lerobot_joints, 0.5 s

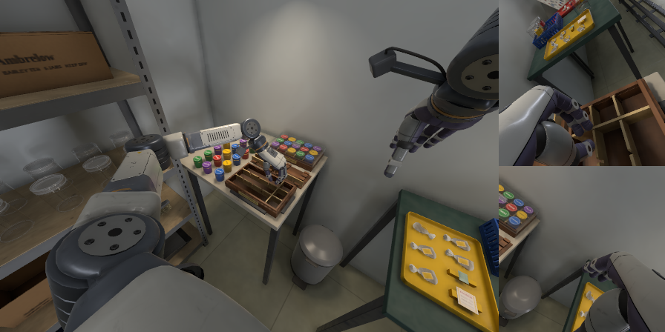R joints 117 21 -85 100 -99 93 -101, 519 0 336, 0 0 -100, 100 0 0, 96, tips 15 -12 123, 21 106 124, 4 106 125, -13 107 122, -28 104 102. L joints 66 63 -68 91 114 -65 -58, 540 281 72, 2 -8 -100, -24 97 -8, 10, tips 15 -34 124, 23 -60 125, 6 -59 125, -10 -39 65, -21 -38 59. Torso joints 643. Base. Camera 115 54 544, 58 49 -65, 64 -77 0
{"right_j1.pos": 116.8, "right_j2.pos": 20.6, "right_j3.pos": -85.0, "right_j4.pos": 100.4, "right_j5.pos": -99.1, "right_j6.pos": 93.0, "right_j7.pos": -100.8, "right_grip.pos": 100, "right_thumb_x.pos": 15.0, "right_thumb_y.pos": -12.0, "right_thumb_z.pos": 123.1, "right_index_x.pos": 21.1, "right_index_y.pos": 105.6, "right_index_z.pos": 124.2, "right_middle_x.pos": 4.0, "right_middle_y.pos": 106.3, "right_middle_z.pos": 125.3, "right_ring_x.pos": -12.5, "right_ring_y.pos": 106.7, "right_ring_z.pos": 121.6, "right_little_x.pos": -28.1, "right_little_y.pos": 104.3, "right_little_z.pos": 102.2, "left_j1.pos": 66.0, "left_j2.pos": 63.3, "left_j3.pos": -68.5, "left_j4.pos": 90.7, "left_j5.pos": 113.9, "left_j6.pos": -65.0, "left_j7.pos": -58.4, "left_grip.pos": 11, "left_thumb_x.pos": 14.7, "left_thumb_y.pos": -34.2, "left_thumb_z.pos": 124.0, "left_index_x.pos": 23.3, "left_index_y.pos": -59.5, "left_index_z.pos": 125.2, "left_middle_x.pos": 6.4, "left_middle_y.pos": -59.4, "left_middle_z.pos": 125.1, "left_ring_x.pos": -9.5, "left_ring_y.pos": -38.9, "left_ring_z.pos": 64.7, "left_little_x.pos": -20.8, "left_little_y.pos": -38.4, "left_little_z.pos": 59.4, "t1.pos": 643.0, "forward.pos": 0.0, "left.pos": 0.0, "turn_left.pos": 0.0}

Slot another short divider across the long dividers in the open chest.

{"right_j1.pos": 116.8, "right_j2.pos": 20.6, "right_j3.pos": -85.0, "right_j4.pos": 100.4, "right_j5.pos": -99.2, "right_j6.pos": 93.0, "right_j7.pos": -100.8, "right_grip.pos": 100, "right_thumb_x.pos": 14.9, "right_thumb_y.pos": -12.0, "right_thumb_z.pos": 123.1, "right_index_x.pos": 21.1, "right_index_y.pos": 105.6, "right_index_z.pos": 124.3, "right_middle_x.pos": 3.9, "right_middle_y.pos": 106.3, "right_middle_z.pos": 125.3, "right_ring_x.pos": -12.6, "right_ring_y.pos": 106.7, "right_ring_z.pos": 121.6, "right_little_x.pos": -28.2, "right_little_y.pos": 104.3, "right_little_z.pos": 102.2, "left_j1.pos": 66.7, "left_j2.pos": 65.6, "left_j3.pos": -69.5, "left_j4.pos": 89.7, "left_j5.pos": 104.9, "left_j6.pos": -54.7, "left_j7.pos": -38.2, "left_grip.pos": 11, "left_thumb_x.pos": 14.8, "left_thumb_y.pos": -34.1, "left_thumb_z.pos": 124.0, "left_index_x.pos": 23.3, "left_index_y.pos": -59.7, "left_index_z.pos": 125.2, "left_middle_x.pos": 6.9, "left_middle_y.pos": -59.3, "left_middle_z.pos": 125.1, "left_ring_x.pos": -9.5, "left_ring_y.pos": -39.9, "left_ring_z.pos": 65.4, "left_little_x.pos": -20.5, "left_little_y.pos": -38.5, "left_little_z.pos": 59.2, "t1.pos": 643.0, "forward.pos": 0.0, "left.pos": 0.0, "turn_left.pos": 0.0}
